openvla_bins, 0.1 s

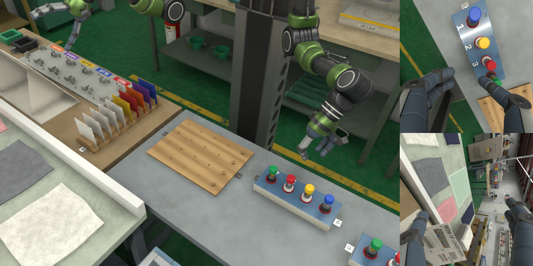R -473 -326 1064, -70 71 -9, -36 -46 -81, 126, tips 0 -75 146, 12 74 147, -12 74 147. L 341 60 995, 1 72 69, -92 29 -28, 40, tips 0 29 145, 12 -28 146, -12 -28 146. Base. Camera 897, -1 -72 -69

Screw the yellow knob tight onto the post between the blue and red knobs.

done
